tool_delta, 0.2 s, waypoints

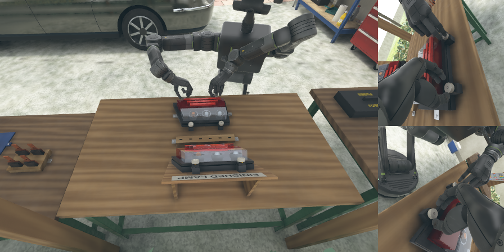R -34 714 812, 14 97 -20, 92 -5 38, 30, tips 15 24 124, 24 69 125, 6 69 125, -10 40 66, -21 39 59. L 157 714 821, 5 97 -24, 92 5 39, 30, tips 15 -25 124, 24 -69 125, 6 -69 125, -10 -40 66, -22 -39 60. Base. Camera 783, 0 77 63, 100 1 0

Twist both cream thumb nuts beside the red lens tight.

R500500500t500500500i500500500m500500500r500500500l500500500 L500500501500500500501t500500500i500500501m500501500r500500500l500499500 B500500500
